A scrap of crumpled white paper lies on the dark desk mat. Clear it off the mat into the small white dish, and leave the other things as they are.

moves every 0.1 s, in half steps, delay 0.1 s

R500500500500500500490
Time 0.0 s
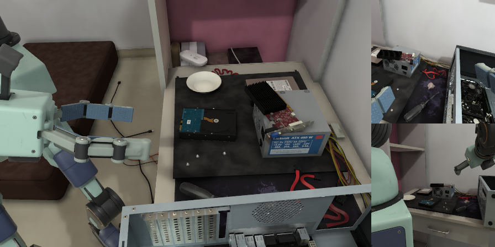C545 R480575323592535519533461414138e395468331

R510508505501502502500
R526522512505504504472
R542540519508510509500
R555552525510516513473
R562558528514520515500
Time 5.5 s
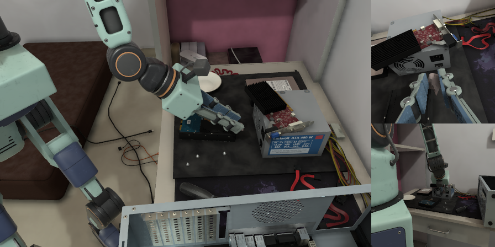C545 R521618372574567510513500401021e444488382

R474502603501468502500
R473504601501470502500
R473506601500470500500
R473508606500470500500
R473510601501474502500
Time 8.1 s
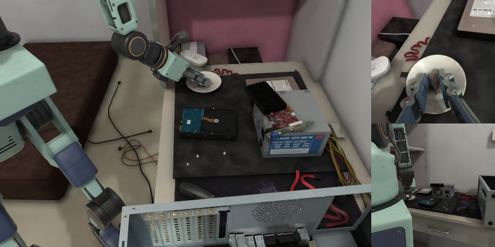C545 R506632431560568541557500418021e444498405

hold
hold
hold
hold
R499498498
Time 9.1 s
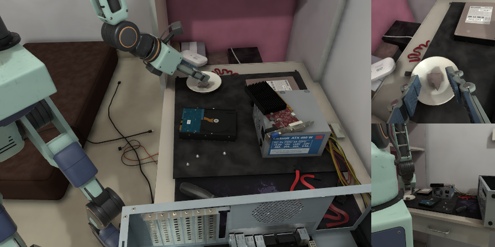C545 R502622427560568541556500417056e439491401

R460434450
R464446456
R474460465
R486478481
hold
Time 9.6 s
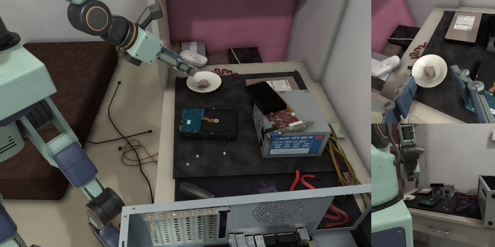C545 R493607415561568541556500417066e427475389

hold
hold
hold
hold
R500500500
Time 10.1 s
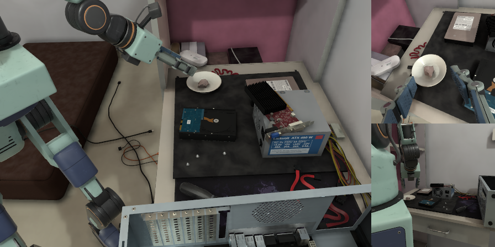C545 R492607415560568541556500417066e426474388

hold
hold
hold
hold
hold
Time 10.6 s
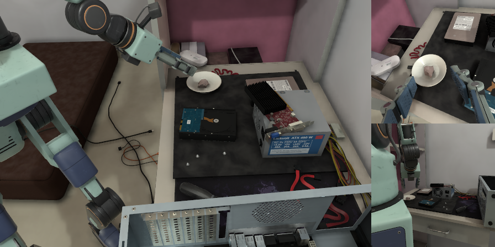C545 R492607415560568541556500417066e426474388

done
